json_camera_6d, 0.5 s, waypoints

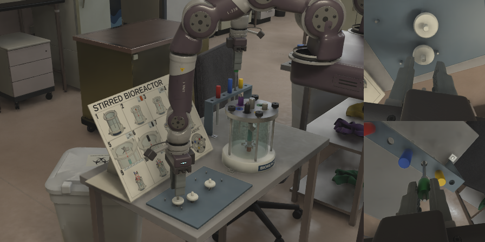R 222 -223 1861, -1 91 40, -9 -40 91, 17. L -12 195 1337, -1 92 40, 32 38 -87, 29. Base. Camera 782, 0 -92 -40
{"right": {"position": [0.222, -0.223, 1.861], "rotation": [-0.996, 0.030, -0.088, -0.093, -0.403, 0.911], "gripper": 0.017}, "left": {"position": [-0.012, 0.195, 1.337], "rotation": [0.947, -0.118, 0.299, 0.321, 0.381, -0.867], "gripper": 0.029}, "base": [0.000, 0.000, 0.000]}

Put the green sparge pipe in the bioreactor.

{"right": {"position": [0.230, -0.303, 1.778], "rotation": [-0.999, -0.020, 0.035, 0.040, -0.394, 0.918], "gripper": 0.000}, "left": {"position": [-0.012, 0.195, 1.338], "rotation": [0.947, -0.118, 0.299, 0.321, 0.381, -0.867], "gripper": 0.029}, "base": [0.000, 0.000, 0.000]}
